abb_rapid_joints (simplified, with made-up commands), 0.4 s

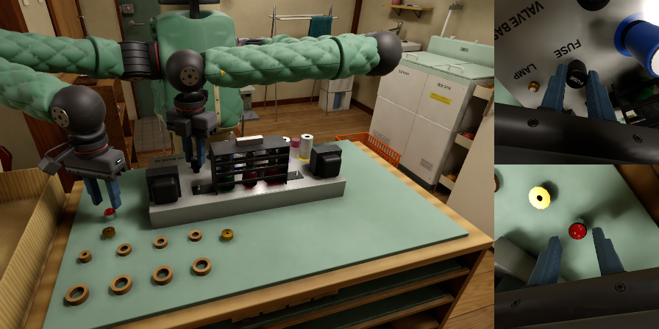R joints 116 55 -116 113 -79 80 -96, 716 -292 61, 1 0 -100, -50 -87 -1, 38. L joints 101 22 -91 110 99 -89 -133, 648 -88 101, 1 0 -100, 65 76 0, 24. Torso joints 490. Base. Camera 1303 -129 470, -83 22 -51, 25 97 0
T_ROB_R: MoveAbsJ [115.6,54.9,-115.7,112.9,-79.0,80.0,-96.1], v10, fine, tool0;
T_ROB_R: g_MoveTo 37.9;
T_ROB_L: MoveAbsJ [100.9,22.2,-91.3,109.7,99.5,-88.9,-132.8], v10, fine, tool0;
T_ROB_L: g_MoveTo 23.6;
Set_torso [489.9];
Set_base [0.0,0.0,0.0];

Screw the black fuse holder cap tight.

T_ROB_L: MoveAbsJ [100.0,22.1,-90.6,109.7,98.9,-89.7,-147.4], v10, fine, tool0;
T_ROB_L: g_MoveTo 38.6;
Set_base [0.0,0.1,0.0];
